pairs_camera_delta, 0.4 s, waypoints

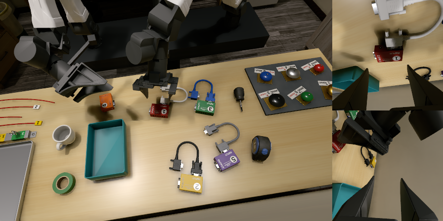R -170 -76 529, 82 56 -12, -2 -19 -98, 50. L -26 -49 642, -6 86 50, 99 12 -9, 75. Camera 609, -6 -48 -87

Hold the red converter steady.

R: position x=+0 y=+0 z=-1 | L: position x=+1 y=+11 z=+12 rotation rx=-0.6 ry=+2.1 rz=-0.6
